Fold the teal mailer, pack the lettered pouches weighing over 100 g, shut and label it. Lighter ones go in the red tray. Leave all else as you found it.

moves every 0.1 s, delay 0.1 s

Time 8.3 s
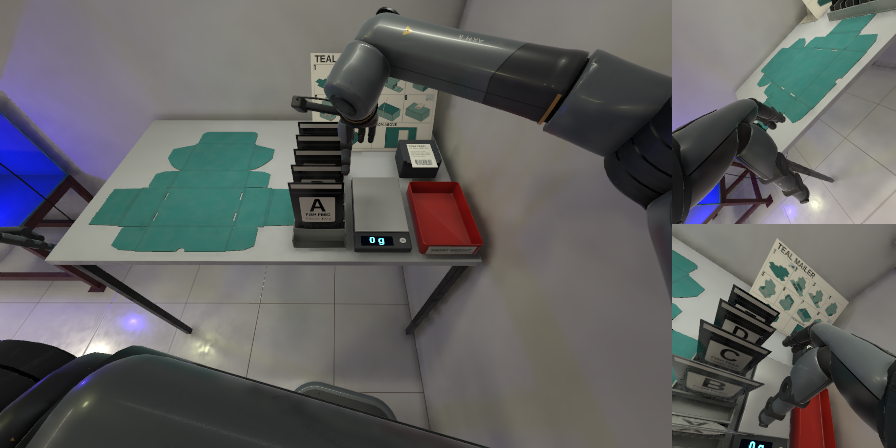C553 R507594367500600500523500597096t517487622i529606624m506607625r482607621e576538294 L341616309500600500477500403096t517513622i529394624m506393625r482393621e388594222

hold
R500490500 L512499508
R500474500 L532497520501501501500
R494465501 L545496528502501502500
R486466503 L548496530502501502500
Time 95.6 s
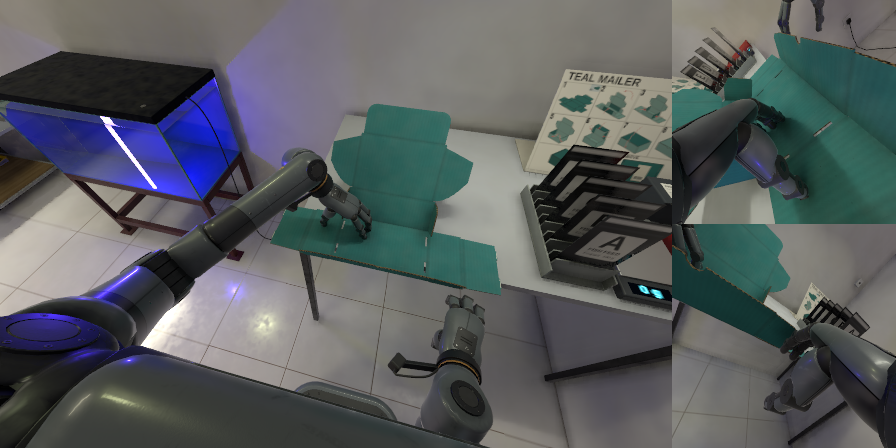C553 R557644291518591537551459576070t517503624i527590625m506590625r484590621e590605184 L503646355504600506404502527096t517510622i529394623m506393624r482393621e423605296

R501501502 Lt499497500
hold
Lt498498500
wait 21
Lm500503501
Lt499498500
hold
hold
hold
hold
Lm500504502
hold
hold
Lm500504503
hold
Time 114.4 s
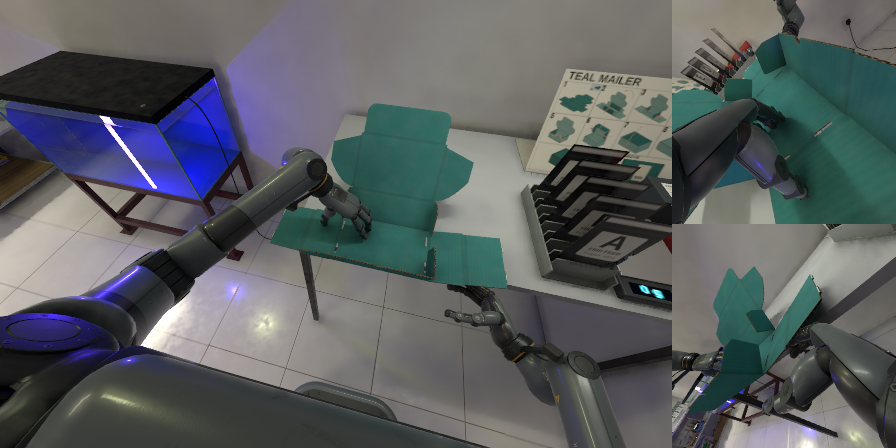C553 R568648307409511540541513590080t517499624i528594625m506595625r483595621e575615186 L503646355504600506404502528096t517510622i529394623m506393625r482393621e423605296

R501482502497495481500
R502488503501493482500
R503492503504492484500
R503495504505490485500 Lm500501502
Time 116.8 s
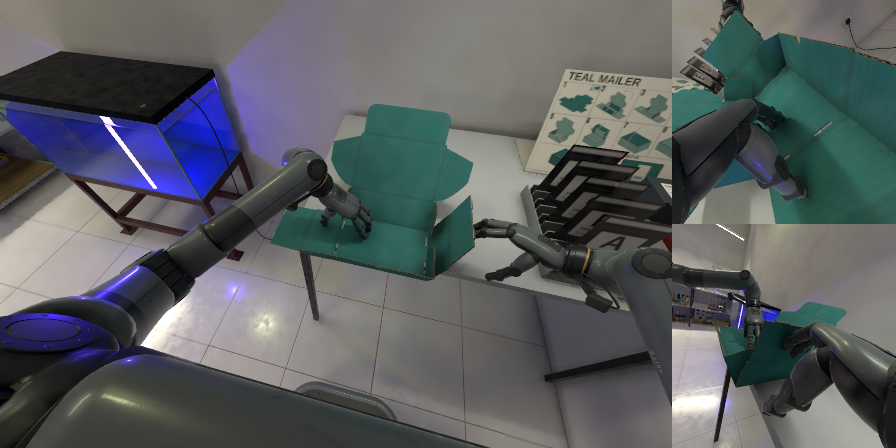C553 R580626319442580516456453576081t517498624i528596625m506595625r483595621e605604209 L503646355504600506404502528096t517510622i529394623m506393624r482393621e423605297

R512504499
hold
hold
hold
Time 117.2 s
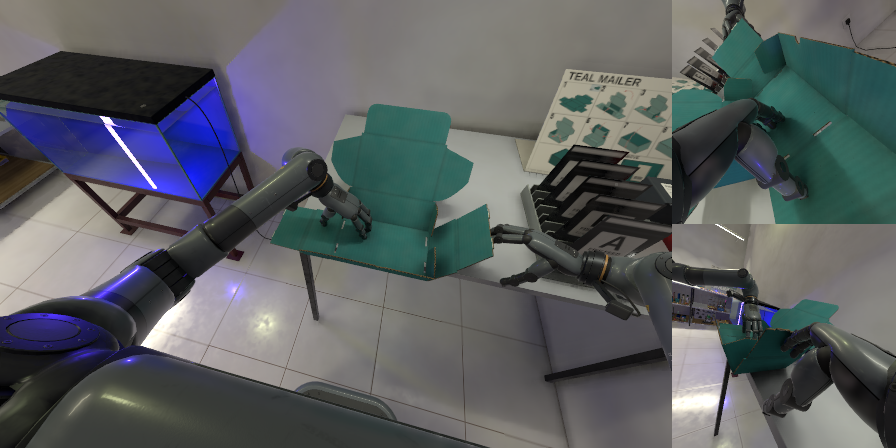C553 R585627318442580515456453576080t517498624i528595625m506595625r483595621e605604209 L503646355504600506404502528096t517510622i529394623m506393624r482393621e423605296

hold
hold
hold
Lm500502502
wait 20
Lm500503502
hold
hold
hold
hold
hold
hold
hold
hold
hold
hold
hold
hold
hold
hold
hold
Lt501498500
hold
hold
hold
hold
hold
R511481504496503498500 L499497498500499503500t500495502i500504501m500508501r500504500
R522461506492506496500 L499481498502496503500t500494502m500509501
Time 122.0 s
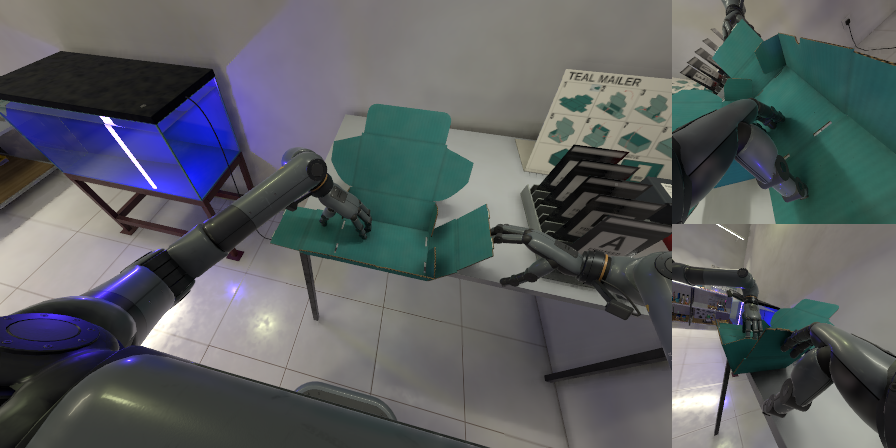C553 R585627318442580515455453577080t517498624i528595625m506595625r483595621e605604209 L503646355504600506404502528096t517510621i529394623m506393625r482393621e423605296

R522457507491507494500 L500471500506491500500t500499502i500502501m500506501r500502500
R515465507491506492500 L500471497509487498500t499501501i500501501m500500499r500501500
R505478509495504487500e518474508 L498476496511484497500t499503500i500500501m500497499
R495489511499500483500 L498478498512484497500i500501501
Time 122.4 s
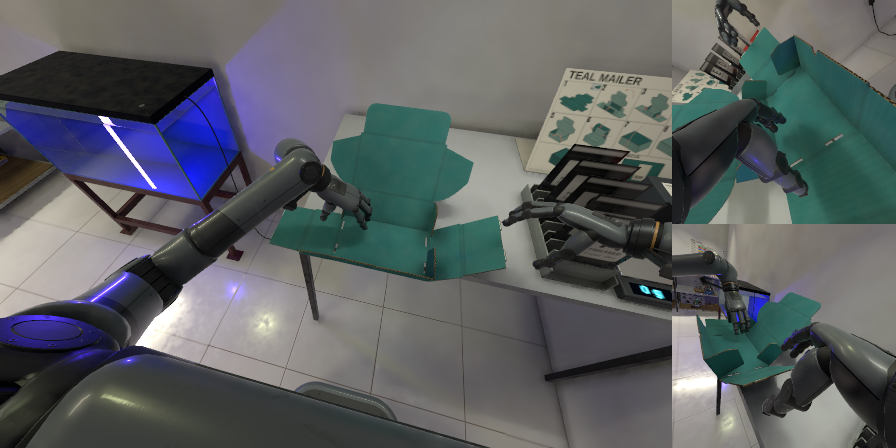C553 R593611320450586509459468585080t517498624i528595625m506595625r483595621e613593210 L503636354503599514401501516092t517507624i529397624m506400626r482397621e418605293

R489495513500498481500 L497480498511484496500
R485495515500498481500 L497482497511484496500t500499500i500501500m500501500r500501500
R480495515501498481500 L496484496511484497500t500499500i500501500m500501500
R477496515501498480500 L496484495511485497500t500499500r500502500
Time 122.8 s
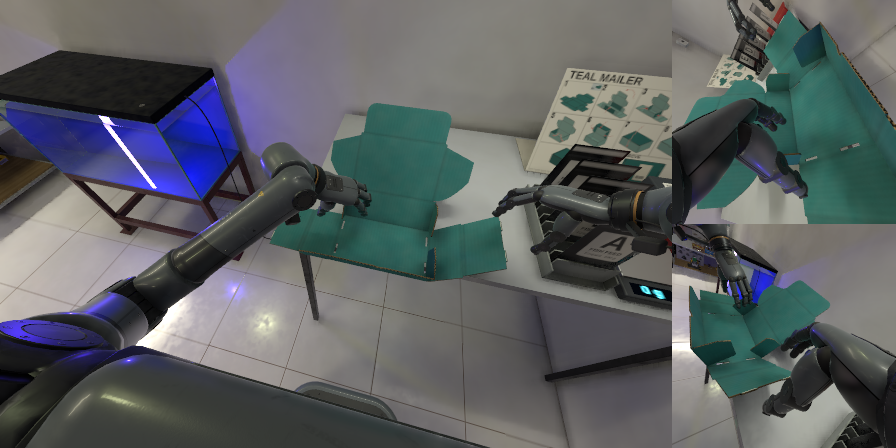C553 R589608326478597507451483585080t517498624i528595625m506595625r483595621e619584215 L502626353502594533401506489093t517508623i529399625m506398625r482398621e413609284

R474497515501498480500 L496486495511485496500i500501500m500501500e503514476
R472498516500498481500 L496488496511484496500t500499500i500501500m500502500
R470499515500498481500 L496489495511484497500i500501500r500501500
R469499515501498481500 L495490495511484497500t500498500i500502500m500502500r500502500
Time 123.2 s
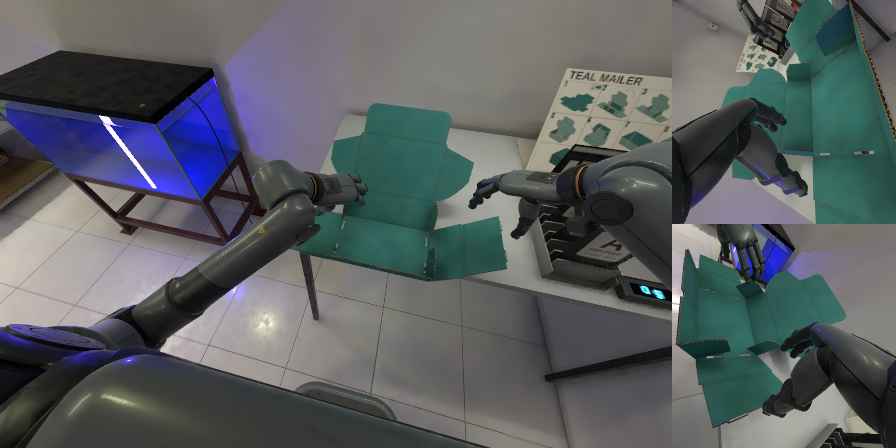C553 R580607332503600507445496584080t517498624i528595625m506595625r483595621e622579227 L500620352499589546406514470091t517507623i528400625m506399625r483399621e414615274

R468499514501498481500 L494492495512484497500t500495501m500501500
R468500512501498481500 L495494494512484497500t500499500m500501500
R469500510501498480500 L495496494511485497500m500501500r500501500
R471500509501498482500 L494497494510484497500t500500499i500501500m500502500r500502500
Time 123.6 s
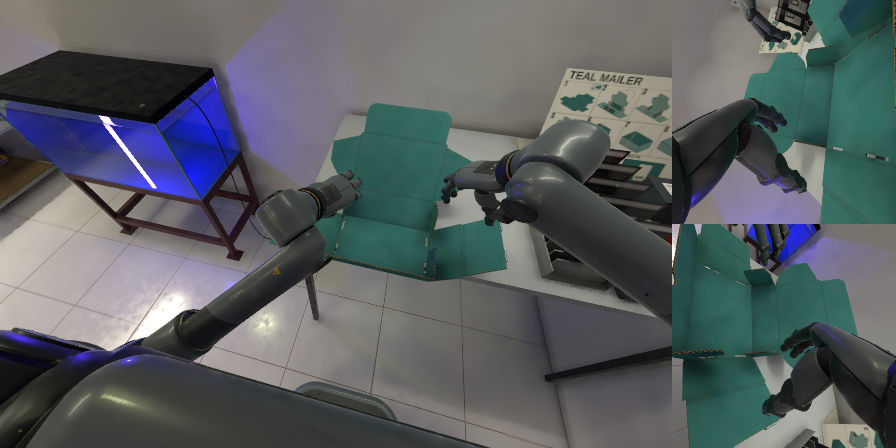C553 R566606338535593508444513582080t517498624i528595625m506595625r483595621e618579245 L497616350489579560418527450086t517504624i528402625m506401625r483401621e418620263

R473501506500502494500 L493499494508483497500t500496501i500502501m500501500
R474503503500508506500 L492500492505483496500t500498500i500502500m500502500
R474506500501511513500 L490500486501482495500t500496501m500501500r500502500
R473510497502511515500 L486501481499482495500t500491501i500504500m500502500r500502500
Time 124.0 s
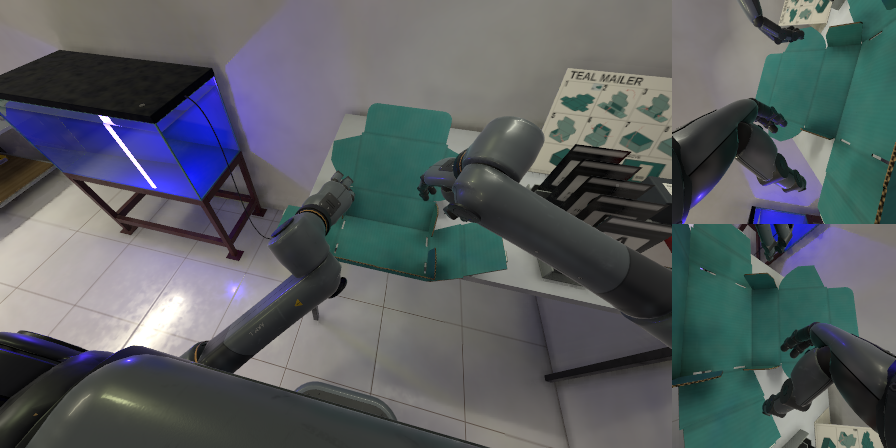C553 R555607340539592506451516586080t517498624i528595625m506595625r483595621e612581258 L493615347479575563435537434081t517502624i528404625m506403625r483403621e425624251

R472513495501511516500 L482502476498482495500t500500499i500501500m500502500r500502500
R471516494501511516500 L479503472497481494500t500496500i500502500r500502500
R473518495501511515500 L478503470497481494500t500503499i500500499m500502500
R476522496501512515500 L478504468497482494500t500497500i500501500r500502500e499494470
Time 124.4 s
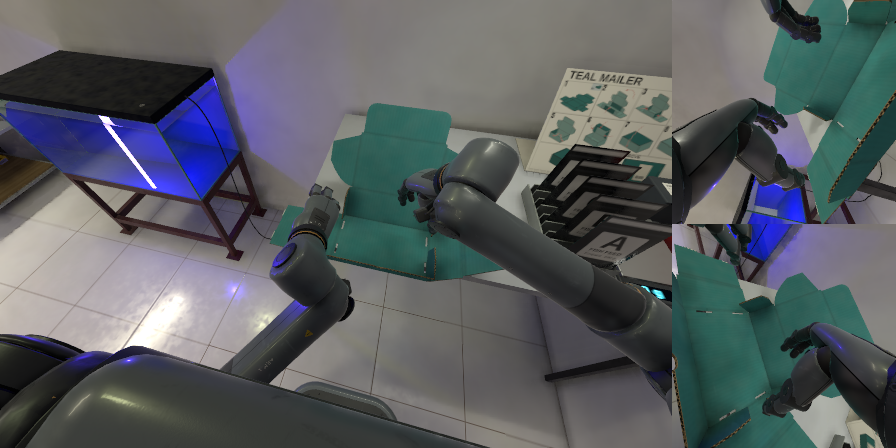C553 R544612339520598503462505592080t517498624i528595625m506595625r483595621e607590257 L486616337470578554456539419076t517498624i528406625m506405625r483405621e431625238

R480526499501512513500 L478505468497482495500t500492500i500504500m500503500r500502500e496492472
R483532502501511510500 L478507470497481495500t499500500i500501500m500501500r500503500e498492474
R486541505501510506500 L480508473497481494500t500497500i500503500m500502500r500502500e496495484
R490548507501509502500 L483509477497481494500t500504500i500501500m500503500r500502500e498497490
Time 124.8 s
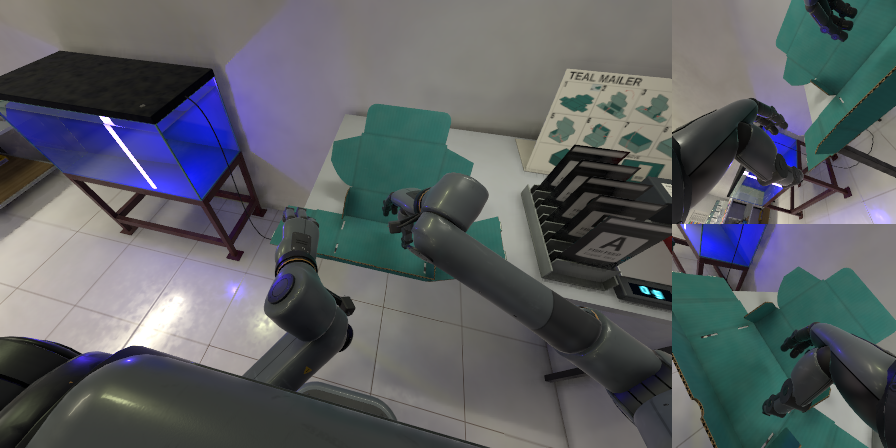C553 R534623339501600502479498598080t517498624i528595625m506595625r483595621e601600253 L476619324464583542483539409068t517493624i528409625m506407625r483408621e430623225

R495544505 L487509483496481494500e505500496
R499535501501502500500 L491511488496483494500e508501498
R501525500 L496514493499493492500
R500518499 L499518496502504488500
